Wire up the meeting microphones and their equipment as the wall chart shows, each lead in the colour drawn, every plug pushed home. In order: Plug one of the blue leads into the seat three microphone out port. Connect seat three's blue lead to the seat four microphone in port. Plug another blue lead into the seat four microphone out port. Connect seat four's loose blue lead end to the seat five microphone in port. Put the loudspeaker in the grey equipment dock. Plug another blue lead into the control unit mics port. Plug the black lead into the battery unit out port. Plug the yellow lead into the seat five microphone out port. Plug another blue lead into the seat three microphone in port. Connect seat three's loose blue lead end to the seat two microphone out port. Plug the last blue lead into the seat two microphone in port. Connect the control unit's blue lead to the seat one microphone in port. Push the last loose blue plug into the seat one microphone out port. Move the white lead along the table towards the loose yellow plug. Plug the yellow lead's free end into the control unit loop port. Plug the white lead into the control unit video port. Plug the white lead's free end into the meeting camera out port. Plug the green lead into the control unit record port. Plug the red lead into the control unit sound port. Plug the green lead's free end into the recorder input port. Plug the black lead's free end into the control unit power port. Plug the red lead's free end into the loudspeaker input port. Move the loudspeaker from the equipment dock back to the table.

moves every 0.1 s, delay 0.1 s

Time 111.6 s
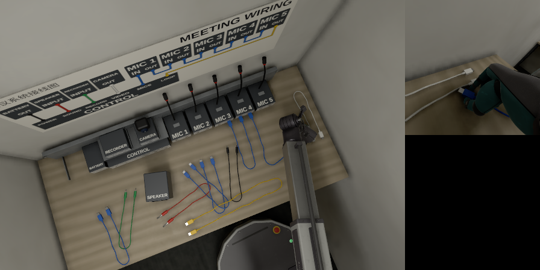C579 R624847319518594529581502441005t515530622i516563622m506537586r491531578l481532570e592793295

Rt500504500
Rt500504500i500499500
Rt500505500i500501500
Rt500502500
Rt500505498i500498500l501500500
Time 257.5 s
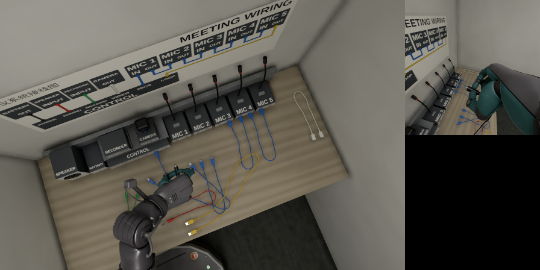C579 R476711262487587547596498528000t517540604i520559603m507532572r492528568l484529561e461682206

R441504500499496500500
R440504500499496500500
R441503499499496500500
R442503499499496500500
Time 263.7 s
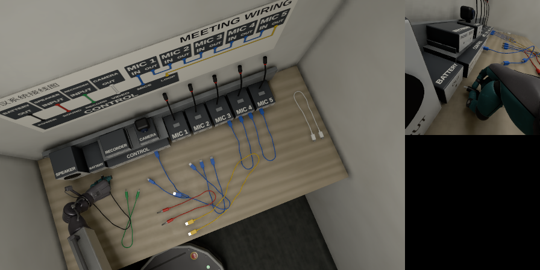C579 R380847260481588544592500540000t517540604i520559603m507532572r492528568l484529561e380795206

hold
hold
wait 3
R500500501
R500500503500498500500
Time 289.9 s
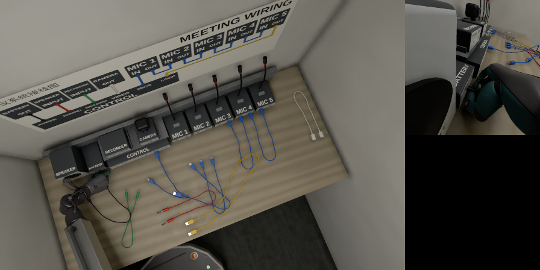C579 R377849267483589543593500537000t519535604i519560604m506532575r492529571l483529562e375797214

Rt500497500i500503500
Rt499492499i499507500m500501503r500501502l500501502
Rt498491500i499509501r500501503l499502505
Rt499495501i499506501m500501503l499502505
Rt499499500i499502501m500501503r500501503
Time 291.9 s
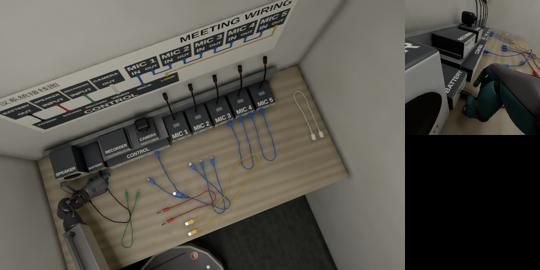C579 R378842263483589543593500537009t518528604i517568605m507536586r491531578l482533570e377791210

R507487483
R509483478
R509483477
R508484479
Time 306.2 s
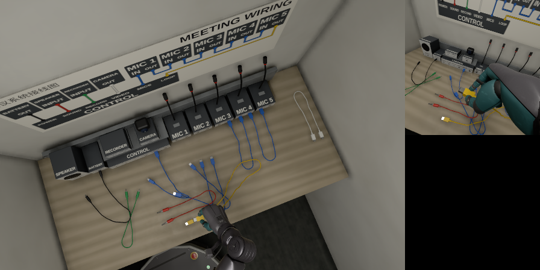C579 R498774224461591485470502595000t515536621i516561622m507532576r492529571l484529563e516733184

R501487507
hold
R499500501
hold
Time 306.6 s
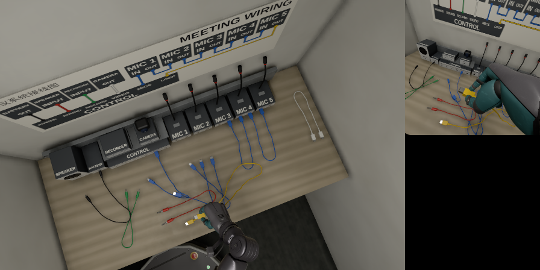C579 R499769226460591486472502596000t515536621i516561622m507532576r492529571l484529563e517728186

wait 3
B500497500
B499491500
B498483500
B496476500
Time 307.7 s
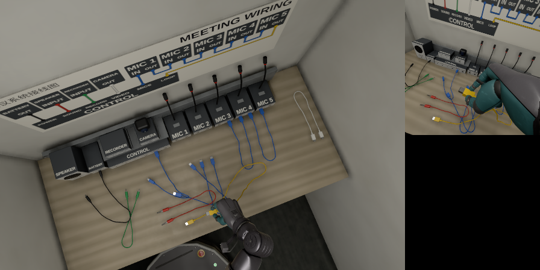C579 R511769230460591486472502596000t515536621i516561622m507532576r492529571l484529563e530728190

B493448500
B492444500
B492441501
B492438501
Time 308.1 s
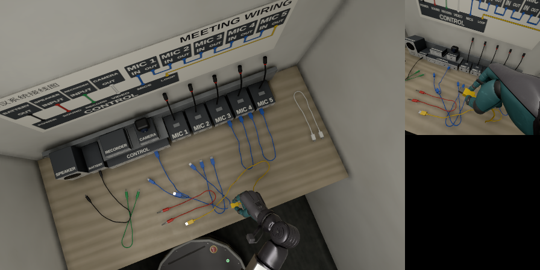C579 R535769237460591486472502596000t515536621i516561622m507532576r492529571l484529563e557728198

B492434500
B492434500
B491434500
B491434500
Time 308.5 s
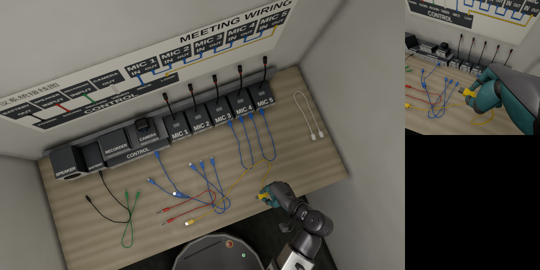C579 R561769246460591486471502596000t515536621i516561622m507532576r492529571l484529563e583728207

B492435500
B492437500
B492440500
B493444501
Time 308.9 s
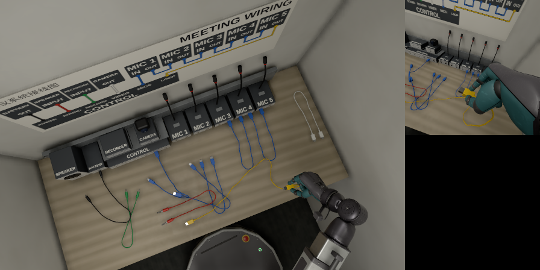C579 R584769253460591486471502596000t515536621i516561622m507532576r492529571l484529563e602728213

B493447501
B494453500
B494457500
B495464500
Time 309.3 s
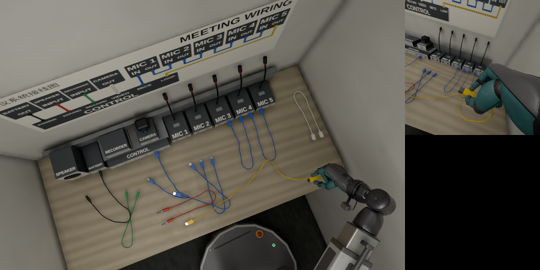C579 R607769261460591486471502596000t515536621i516561622m507532576r492529571l484529563e627728221

B496471500
B497477500
B498484500
B499491500
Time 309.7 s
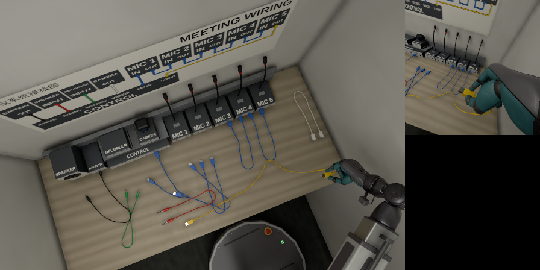C579 R618769264460591486471502596000t515536621i516561622m507532576r492529571l484529563e637728224

hold
hold
hold
hold
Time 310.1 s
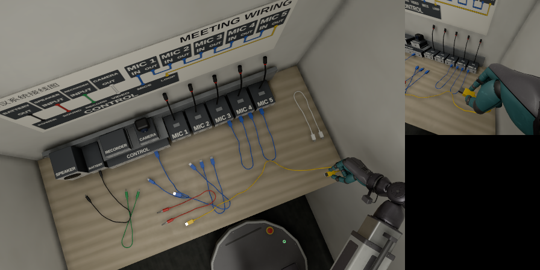C579 R619769265460591486471502596000t515536621i516561622m507532576r492529571l484529563e638728225

hold
R498507507500506499500
R497514513500513499500
R497517515500516499500
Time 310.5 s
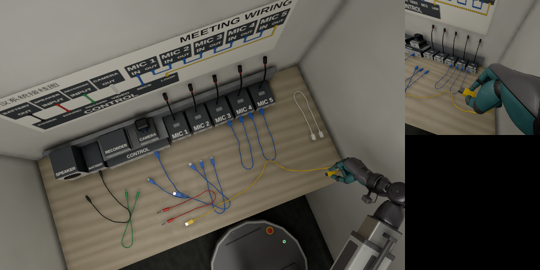C579 R619771266460591488477502597000t515536621i516561622m507532576r492529571l484529563e636730224

R498516515500516499500
R497517515500516499500
R496517515500516499500
R497517515500516498500
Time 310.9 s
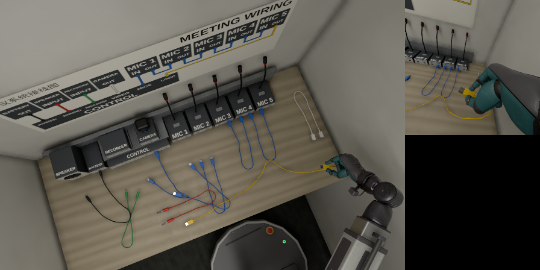C579 R618777272459591496496503600000t515536621i516561622m507532576r492529571l484529563e631734224

R497517515500516498500
R496517515500516499500
R496517515500516499500
R496518514500516498500
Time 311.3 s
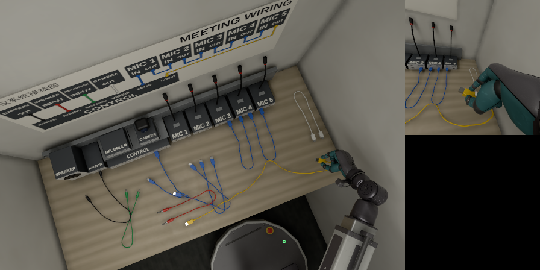C579 R617784278460592505519503598000t515536621i516561622m507532576r492529571l484529563e625740225

R495518515500515498500
R495518514500514499500
R495518515500513499500
R495518514500513499500
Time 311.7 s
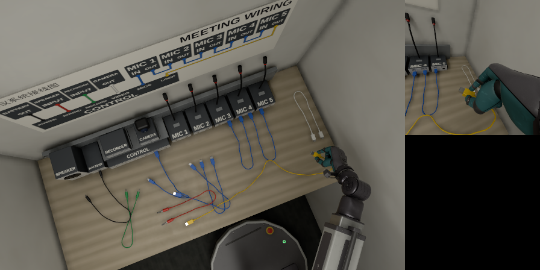C579 R615792285464592514542503591000t515536621i516561622m507532576r492529571l484529563e616747228

R494519515499513499500
R492525519499515499500
R490532524499517498500
R487535527499518498500
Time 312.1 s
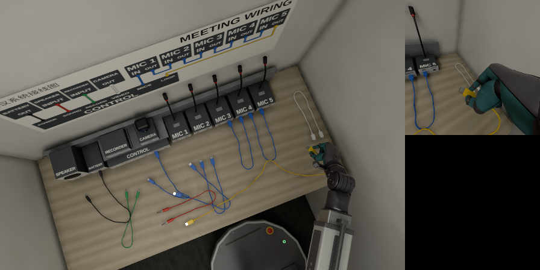C579 R613800290468593519557503582000t515536621i516561622m507532576r492529571l484529563e610752232

R486535528499518499500
R484534529500519499500
R484532528500518499500
R482530529499517499500
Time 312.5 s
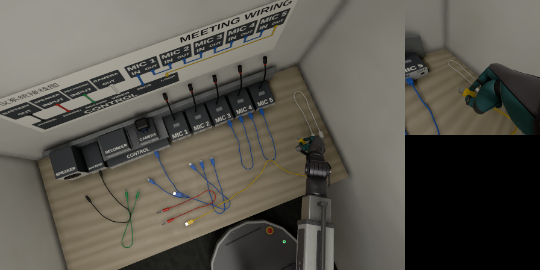C579 R607816303476594526578503562000t515536621i516561622m507532576r492529571l484529563e595767248

R482528530499515499500
R480527532500512499500
R480524533500508499500
R478522535500505499500
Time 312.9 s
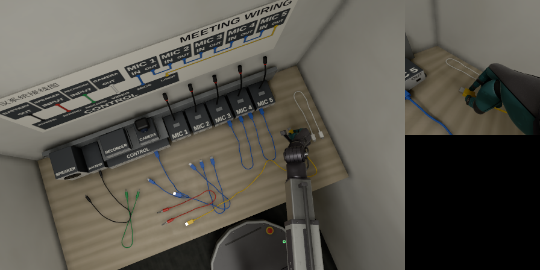C579 R599828316483594529589502546000t515536621i516561622m507532576r492529571l484529563e584777263

R477520536500505499500
R477519536500505499500
R478518535500504499500
R485515527501503499500
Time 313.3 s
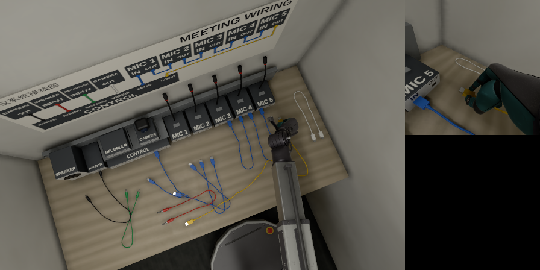C579 R591836329486594530592501540000t515536621i516561622m507532576r492529571l484529563e576782276

R491511519
R496508512500500500500
R497506508
R498505506
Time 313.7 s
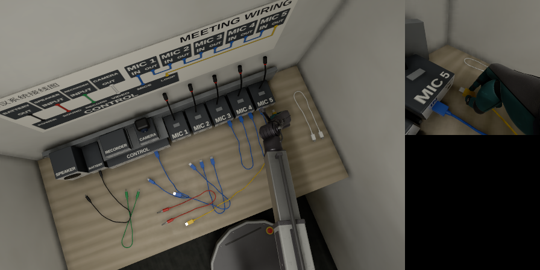C579 R586841338487594531593500538000t515536621i516561622m507532576r492529571l484529563e571788286

R498503504
hold
hold
hold
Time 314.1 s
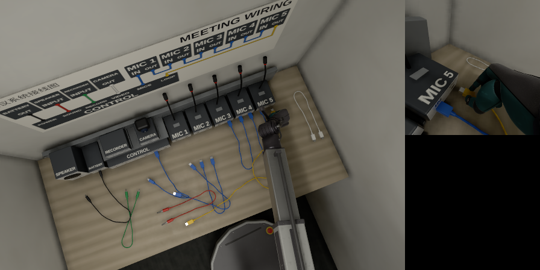C579 R585842339487594531592500538000t515536621i516561622m507532576r492529571l484529563e570789286

R500500501
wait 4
R500500500
hold
hold
hold
R499500502
R498500503500501500500
R498501504
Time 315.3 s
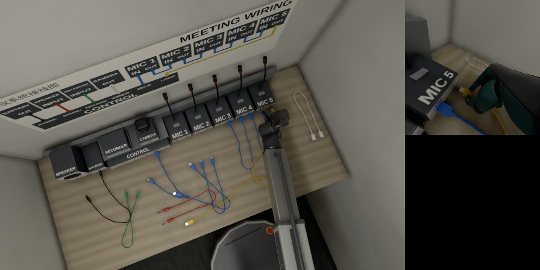C579 R585842340487594531592500538000t515536621i516561622m507532576r492529571l484529563e570789287

R498501504500501500500
R498501504
R498500504
R498500505
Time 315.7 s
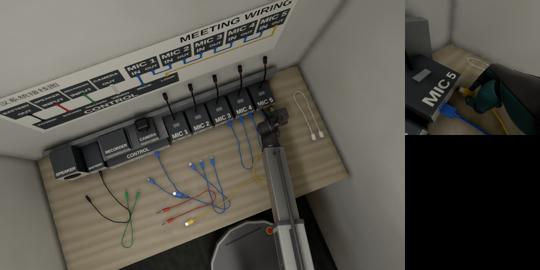C579 R584843341488594531593500537000t515536621i516561622m507532576r492529571l484529563e569789289

R498500505
R498500504
R499500503
R499500503
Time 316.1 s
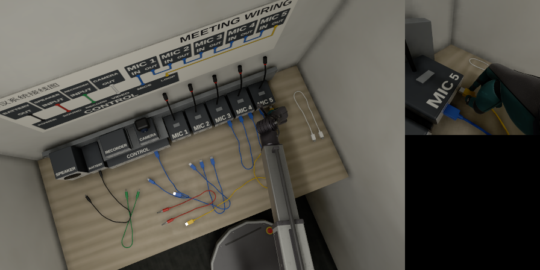C579 R584843343488594531593500537000t515536621i516561622m507532576r492529571l484529563e568789290

R499500503
R499499503
R499499503500501500500
R499500503
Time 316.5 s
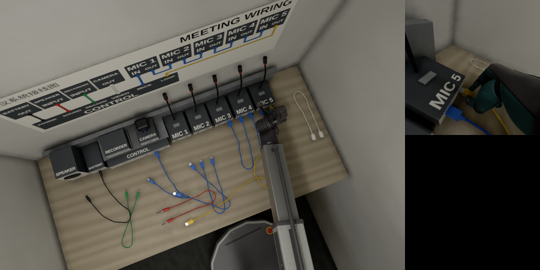C579 R583843344488594531593500537000t515536621i516561622m507532576r492529571l484529563e568789292

R499501503500501500500
R499500503500501500500
hold
R499500502500501500500
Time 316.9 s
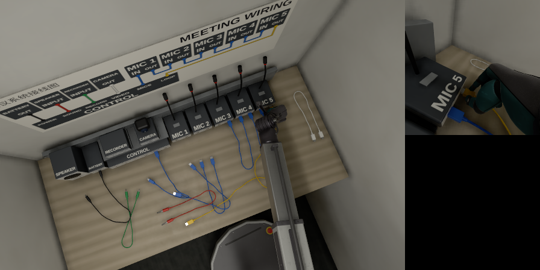C579 R583843345488594531594500535000t514536621i516561622m507532576r492529571l484529563e567789293

hold
hold
hold
hold
R499501503
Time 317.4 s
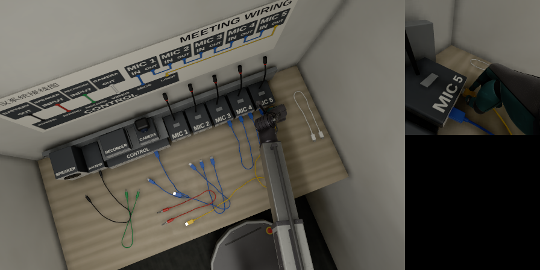C579 R583843345489594531594500535000t514536621i516561622m507532576r492529571l484529563e567789293

R499501504500501500500
R498500504
R498500504500501500500
R498501505500501500500
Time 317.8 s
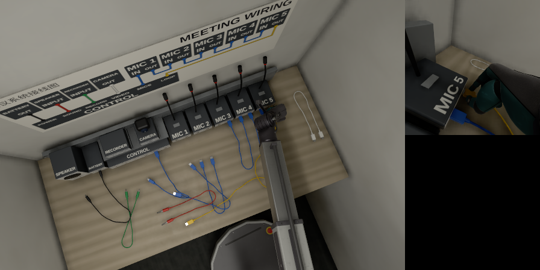C579 R583843346489594531594500533000t512536621i516561622m507532576r492529571l484529563e566789294

R497501505500501500500
R497501506500501500500
R497501506500501500500
R497501506500501500500
